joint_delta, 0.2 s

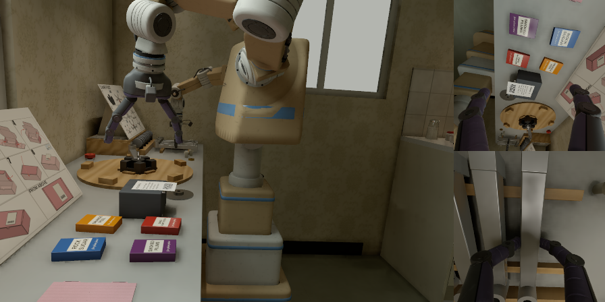R joints 94 69 -126 54 -62 20 -11, 311 -656 815, 0 0 -100, -1 100 0, 23, tips 0 -19 144, 0 20 145. L joints 157 80 -136 123 -84 28 -30, 289 391 1019, 9 -30 -95, 96 28 0, 126, tips 0 75 146, 0 -74 147. Torso joints 493. Base. Camera 168 1048 1125, -8 -98 -19, -100 7 6

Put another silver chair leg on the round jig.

R541510500511461487487485t500530484i500456473 L500501500500500500500500
